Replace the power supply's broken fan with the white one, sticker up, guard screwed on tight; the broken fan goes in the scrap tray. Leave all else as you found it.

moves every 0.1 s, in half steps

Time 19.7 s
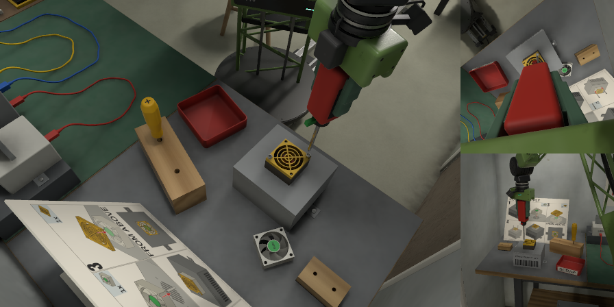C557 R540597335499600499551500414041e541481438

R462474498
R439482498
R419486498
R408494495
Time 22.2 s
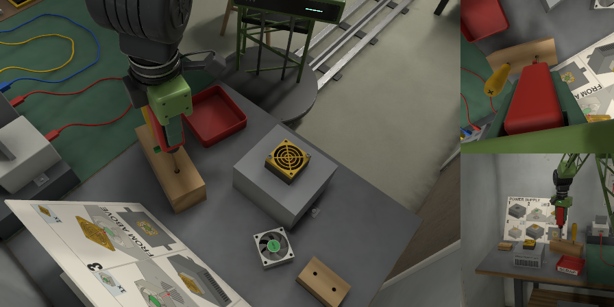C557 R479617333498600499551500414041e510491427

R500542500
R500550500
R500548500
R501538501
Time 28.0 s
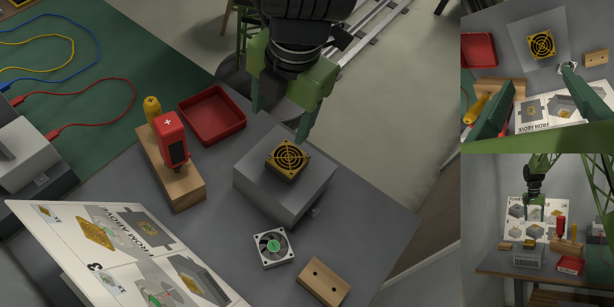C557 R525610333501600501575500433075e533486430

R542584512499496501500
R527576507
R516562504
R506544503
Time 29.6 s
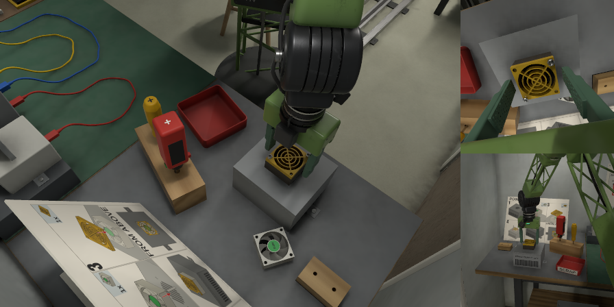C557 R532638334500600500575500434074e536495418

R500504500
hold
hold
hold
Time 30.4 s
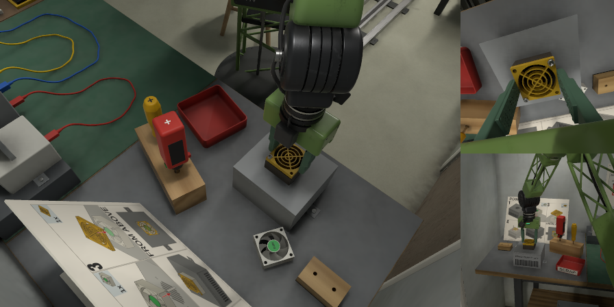C557 R532637334500600500575500434058e536495418

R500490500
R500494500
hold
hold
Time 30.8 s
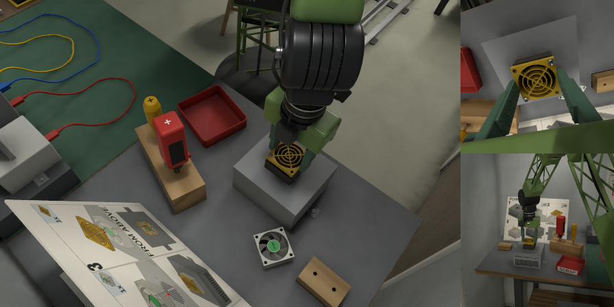C557 R532636334500600500575500434058e536494419

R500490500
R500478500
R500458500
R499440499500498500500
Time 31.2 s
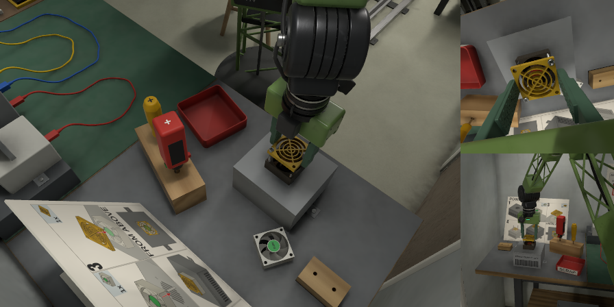C557 R532629334500600500575500434059e536492422

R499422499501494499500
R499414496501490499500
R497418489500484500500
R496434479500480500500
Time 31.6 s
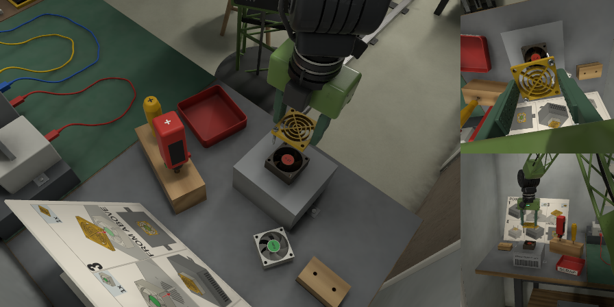C557 R531611333500600500581500442058e536486429

R493458459500478500500
R490476442500474500500
R489490435500470500500
R489496435500468500500
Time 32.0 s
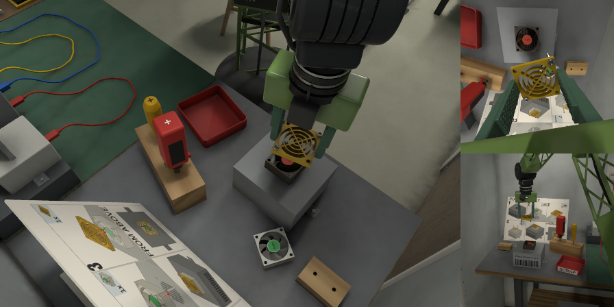C557 R529606320501600501592500460058e535490424

R489498435497468500500
R490502436497468500500
R490504442500468500500
R492512446500468500500
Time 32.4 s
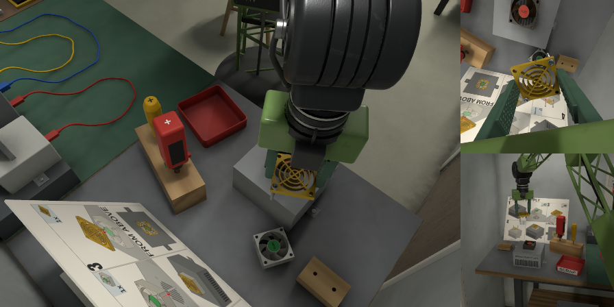C557 R527607306501600501599499484058e534498414

R495526458499470501500
R497542472499472501500
R497558483500470500500
R499566490499468499500
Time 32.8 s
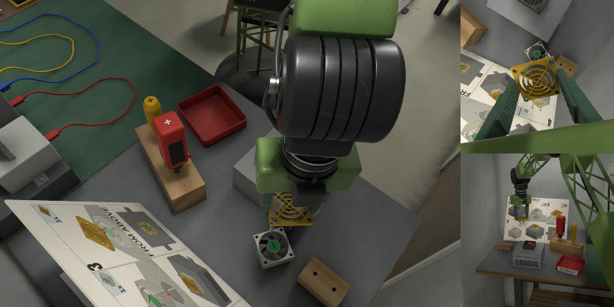C557 R526617301500600500600500508058e533505406

R500574497499470499500
R500580497500472500500
R500586497500476500500
R500588500500482500500
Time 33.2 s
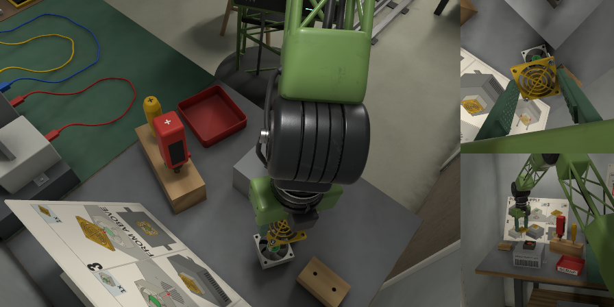C557 R526636300501600500596499528058e532512400

R500574500499490501500
R500558500499496501500
R500544500500498500500
R500534500
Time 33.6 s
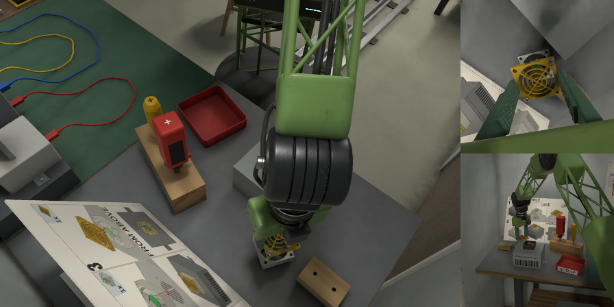C557 R526648300500600500595500531058e532518395

R500520500
hold
hold
hold
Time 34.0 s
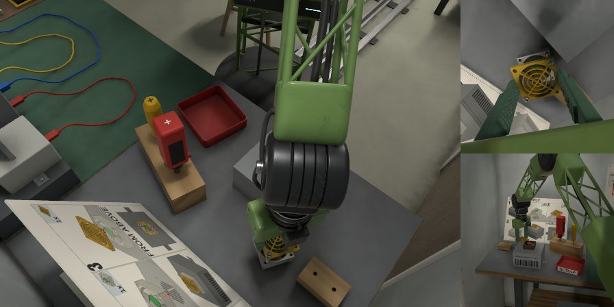C557 R526649300500600500595500531058e532519394

R500502500500502500500
R499504501
R499506501500502500500
R500506500
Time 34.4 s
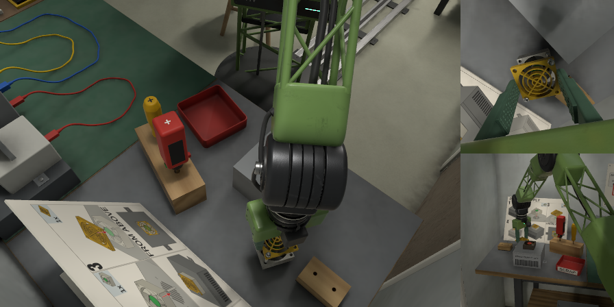C557 R526650300500600500595500530058e532519393

R500508500
R500508500
R500510500
R500514500
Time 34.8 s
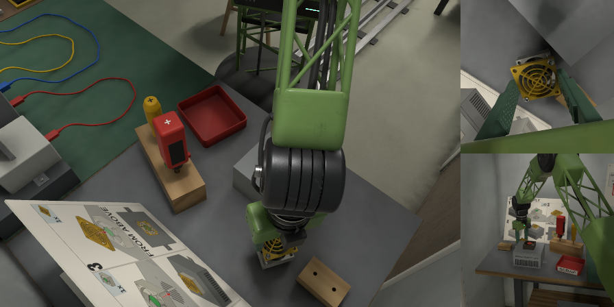C557 R526653300500600500595500530058e532520393

R500514500
R500510500
hold
hold
hold
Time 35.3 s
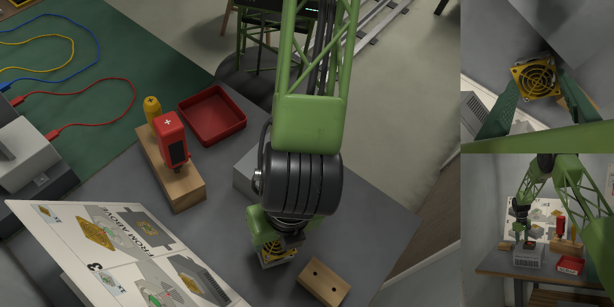C557 R526654300500600500595500530058e532521392

R500512500499498501500
R500522500
R500522500
R500516500
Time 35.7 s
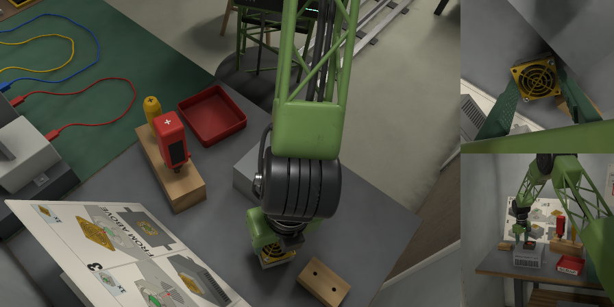C557 R526658300500600500595500531058e532523391

R500510500
R500506500500500500517
hold
hold
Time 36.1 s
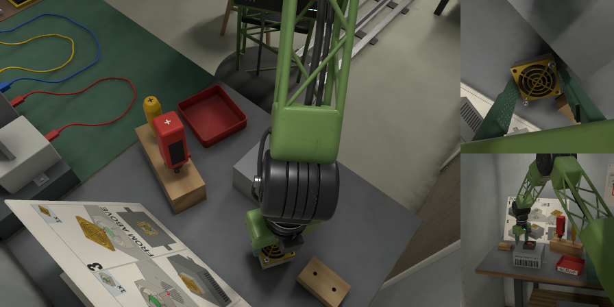C557 R526659300500600500595500531068e532523390

hold
hold
hold
R500490500
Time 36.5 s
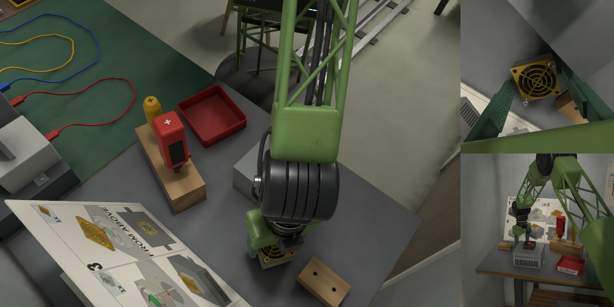C557 R526659300500600500595500531075e532523390

R503478500
R504462501500498500500
R511450503500496500500
R530444510500492500500
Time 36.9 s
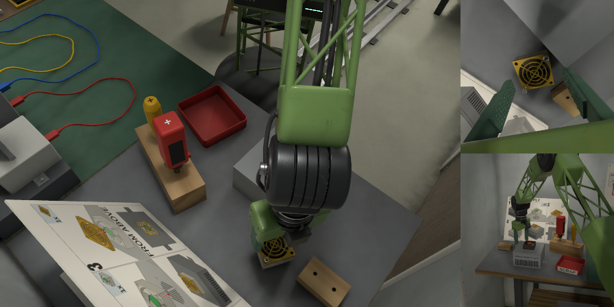C557 R528650301500600499594500533075e533519393

R549444519500486500500
R561452527500478500500
R562458534500472500500
R556462543503468500500
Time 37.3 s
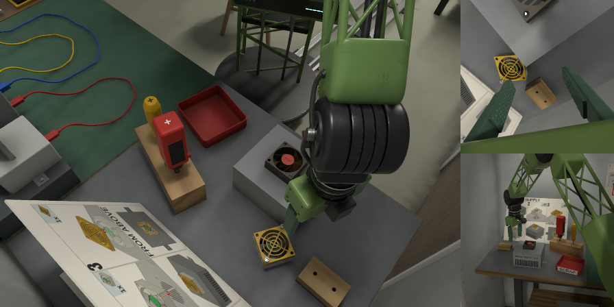C557 R541640308500600499587501550075e540510401

R545466551503468500500
R525472560500470500500
R501474566500472500500
R473478569501472499500
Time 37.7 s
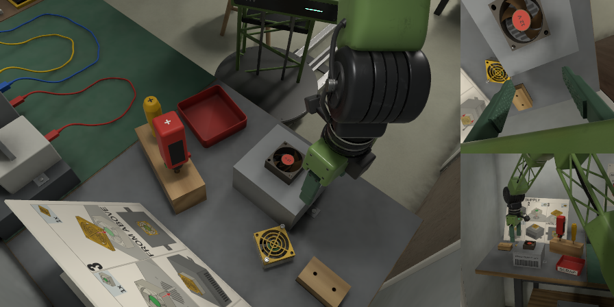C557 R544633321500600499573501568075e543500411

R456486569501476499500
R447494561500486500500
R452498548500492500500
R464506529
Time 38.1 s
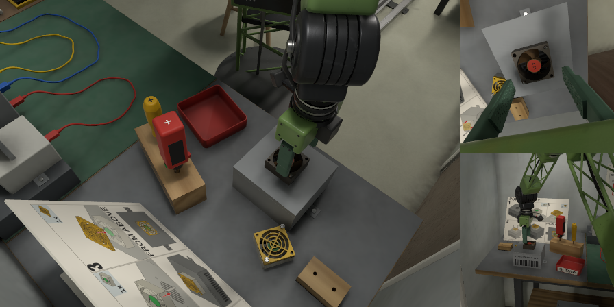C557 R534632333500600499565501576075e537493420

R479506515
R491504506
R496500501
hold
hold
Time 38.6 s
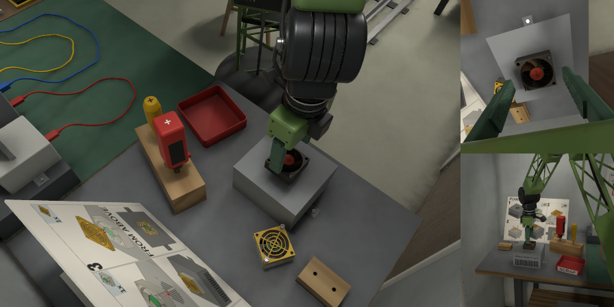C557 R532633335500600499566500576075e536492421

hold
R500506500
R500514500
R500526500501500501500
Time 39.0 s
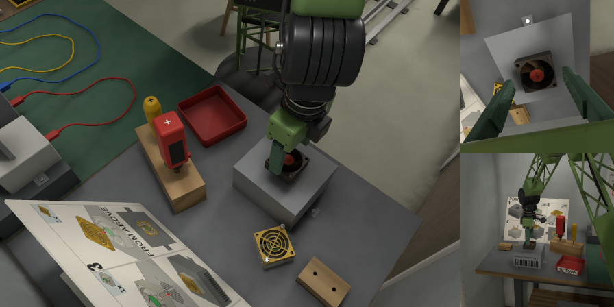C557 R532635335500600500566500576075e536493420

R500536500
R500536500
R499528501
R500516500
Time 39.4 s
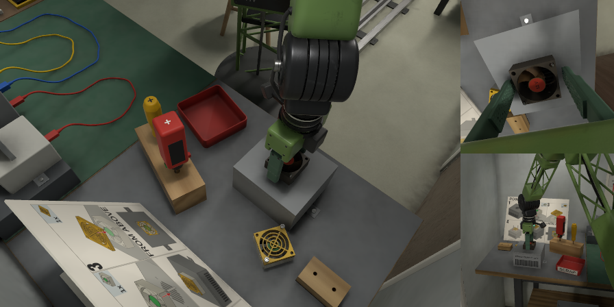C557 R532642335499600500566500576075e536496416

R500510500500500500474
hold
R500502500
R500502500
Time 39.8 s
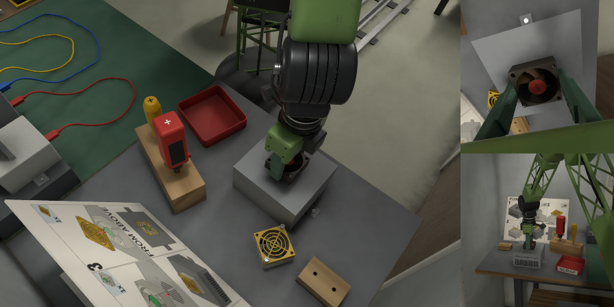C557 R532643335499600500565500576059e536497415

hold
hold
hold
hold
R500492500
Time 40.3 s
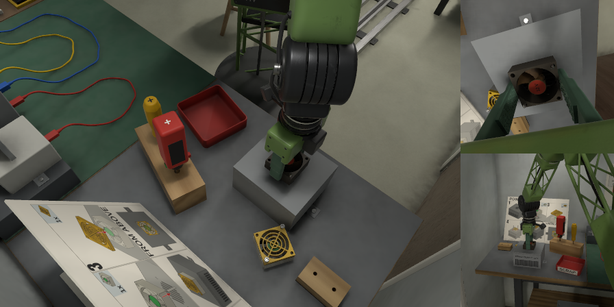C557 R532643335500600500566500576058e536497415

R500480500
R500462500
R500450500
R499450501
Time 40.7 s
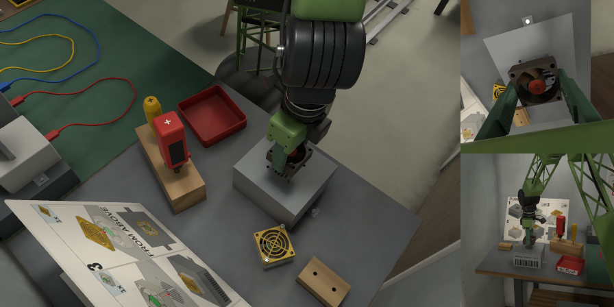C557 R532634335499600500565500576058e536494419

R494458506
R483472520
R469486537
R453494552
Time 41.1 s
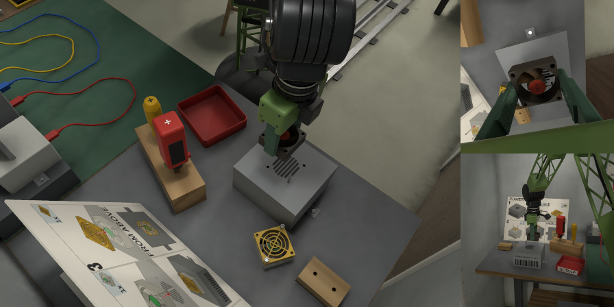C557 R527629340500600500565500576058e534489425

R443496565
R437496573
R436500575
R436506575
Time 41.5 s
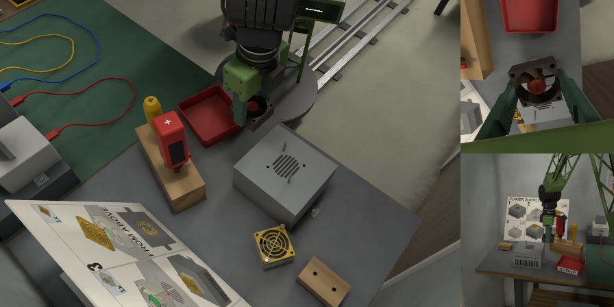C557 R512629356500600500565500576058e527483435

R436514575
R439530572
R442544566
R449558556
